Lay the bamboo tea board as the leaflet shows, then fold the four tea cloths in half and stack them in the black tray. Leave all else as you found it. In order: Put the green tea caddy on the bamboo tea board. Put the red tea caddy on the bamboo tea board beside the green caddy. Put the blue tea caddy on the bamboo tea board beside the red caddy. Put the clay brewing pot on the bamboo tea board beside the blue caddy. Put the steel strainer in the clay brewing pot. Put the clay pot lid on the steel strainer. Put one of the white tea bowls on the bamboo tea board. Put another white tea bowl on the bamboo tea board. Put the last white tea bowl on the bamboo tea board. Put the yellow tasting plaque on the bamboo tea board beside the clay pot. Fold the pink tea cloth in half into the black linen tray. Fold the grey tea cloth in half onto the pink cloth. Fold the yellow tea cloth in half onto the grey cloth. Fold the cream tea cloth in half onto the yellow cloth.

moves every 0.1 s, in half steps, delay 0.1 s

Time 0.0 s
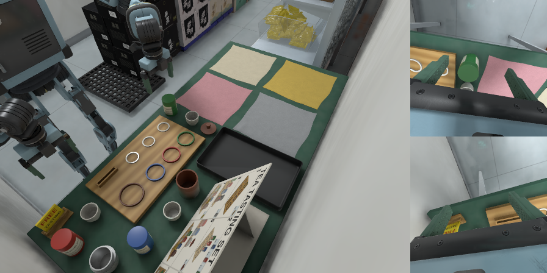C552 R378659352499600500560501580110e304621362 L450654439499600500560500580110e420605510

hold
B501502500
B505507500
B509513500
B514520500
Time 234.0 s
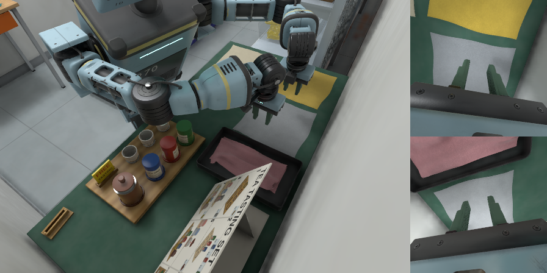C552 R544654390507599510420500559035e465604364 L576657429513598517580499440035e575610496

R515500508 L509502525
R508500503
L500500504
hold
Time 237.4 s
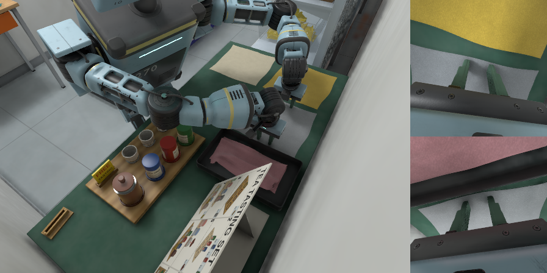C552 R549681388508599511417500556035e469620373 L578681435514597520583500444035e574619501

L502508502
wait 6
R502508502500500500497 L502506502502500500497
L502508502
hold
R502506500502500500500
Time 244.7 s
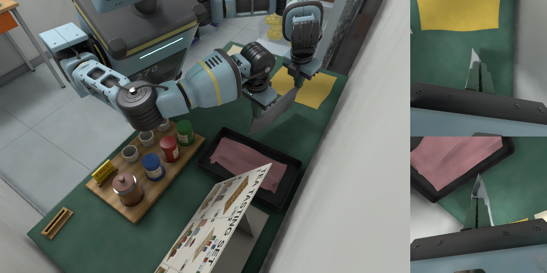C552 R536644386513599506440503580001e458602356 L578645420521597514560498420002e574598490

R461494493498530498500 L489494447496530499500
R463496495496530499500 L489494447496530499500
R463494497496530499500 L489494447496530499500
R465494496496530500500e480486484 L487494447496530499500
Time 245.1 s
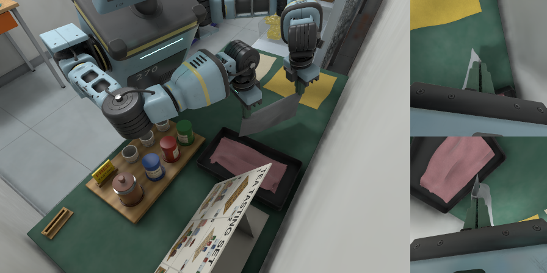C552 R528643385516599501459506591001e452601350 L576643409524597506541495409002e573597482

R465494496496530500500e478484485 L485494443496530499500
R468494498496528500500 L485494443496530499500
R469494498498528500500 L483494444496528499500
R471496498496530500500 L481496444496530499500
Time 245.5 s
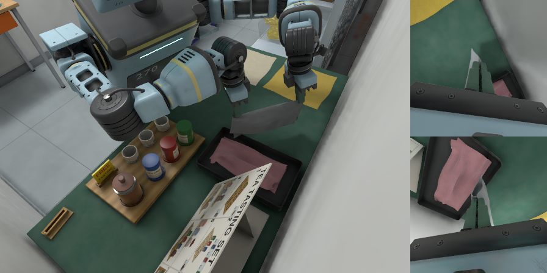C552 R520641384516599494480509598001e448598347 L573642397525597497520492402002e572596475

R473494497496530500500 L481494444496530499500
R474494499496530500500 L479494444496530499500
R476494499496530500500 L477494444496528499500
R475496497494528501500 L475494443494528501500
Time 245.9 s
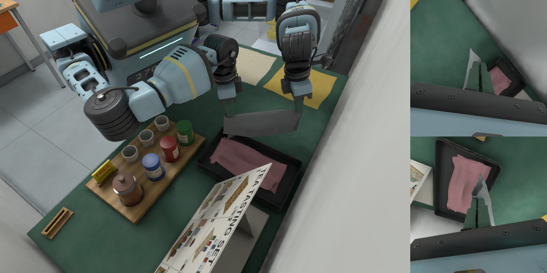C552 R515640384514598488502511599001e446596345 L569641385524596489498489401002e570596467

R477496493494526501500 L475496443494526501500
R479498491494526501500 L475498443494526501500
R480500486494524503500 L473500443492524501500
R480500484492522503500e496488499 L471500443490522501500
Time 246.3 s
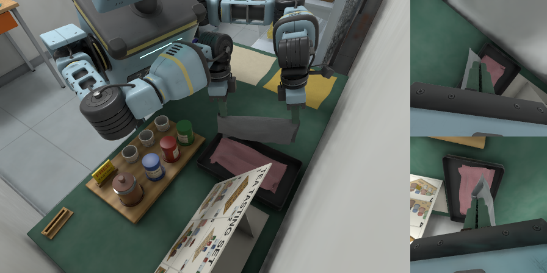C552 R510639383511598482522516596001e445594345 L563640373521596481478485403002e566597459

R479502480490520503500e494484499 L471502443490522501500
R479504478490520503500e492472501 L471504443490520501500
R481504478491520505500e490466501 L470504441490518503500
R481504478491518505500e494474503 L471504443490518503500
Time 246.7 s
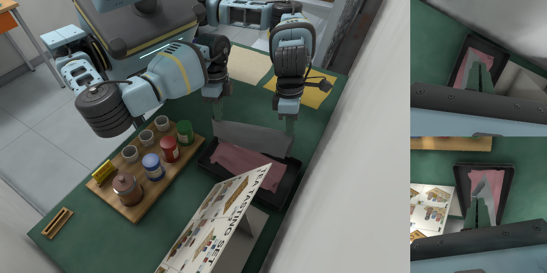C552 R506640379506596474537522590001e443591345 L557640361515595472464479409002e563599451

R483504476491518505500e496488500 L469504445488520503500
R483504476491518505500e494478503 L469504445489518505500
R483506476489516505500e495468507 L471506447489516505500
R483506474487514508500e497474506 L472506451487514506500
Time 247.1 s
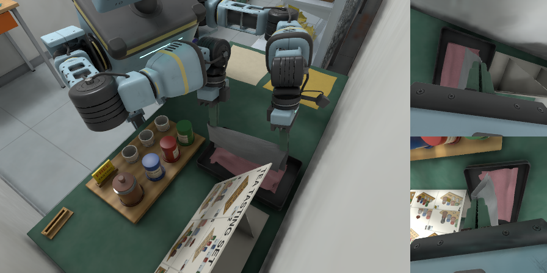C552 R502641374498594467548530583001e442586345 L550641349507593463453471417002e558601444

R483508474487512508500e499476508 L472510455487510508500
R483510474487510510500e501474512 L477510459485508508500
R483510476487506510500e503478512 L480510466485506508500
R485510480485502510500 L485512474485504508500
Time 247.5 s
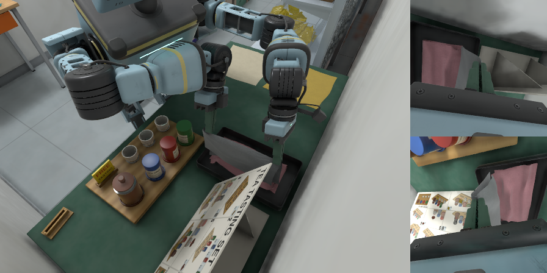C552 R498642368490590458553540575001e442580347 L544643339499589454448461424002e555604440

R488508483487500508500 L487508477487502508500
R490508485491500507500e505492507 L490508483489500507500
R491506489493500505500e503482512 L493504489493500505500
R493504495495500505500e503482512 L497504494494500503500
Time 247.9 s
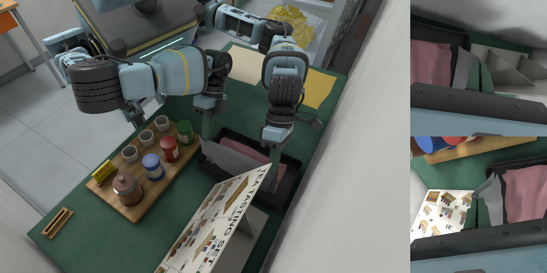C552 R495645364484586451551550570001e443578349 L541645334493584446449451429002e554609439

R498502498e503492506 L500502496
Re500496502
hold
hold
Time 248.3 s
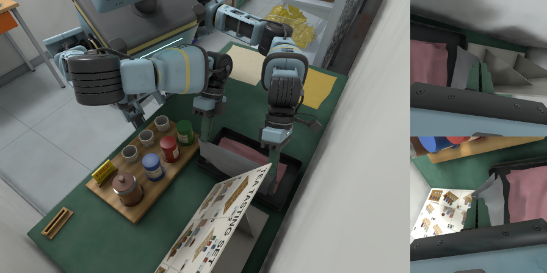C552 R495645363483584448550553569001e444575351 L540645333492583444450448431002e554610440

L500500500
hold
hold
hold
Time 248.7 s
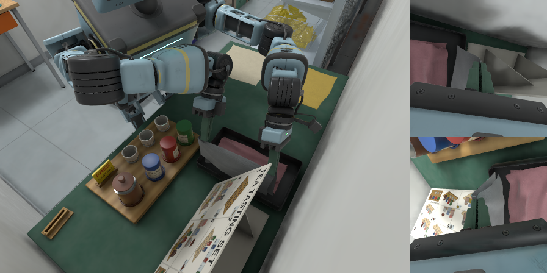C552 R495645363483584448550553569001e444575351 L540646333492583444450448431002e554610440

hold
hold
hold
R500498498 L500496500
